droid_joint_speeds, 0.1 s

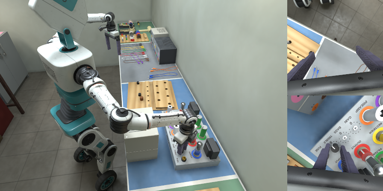R joints 98 104 -108 76 91 -79 63, 253 -703 82, 1 0 -100, 100 -1 1, 33. L joints 114 36 -99 92 -71 95 -125, 480 177 283, 0 0 -100, 0 100 0, 128. Torso joints 363. Base. Camera -259 -953 916, 52 56 -64, 72 -69 -1

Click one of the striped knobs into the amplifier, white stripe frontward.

[0.00, 0.01, 0.02, 0.02, -0.01, -0.02, 0.01, 0.70, 0.00, 0.01, 0.00, 0.01, 0.00, 0.00, 0.00, 0.00, 0.000, 0.000, 0.000, 0.00]
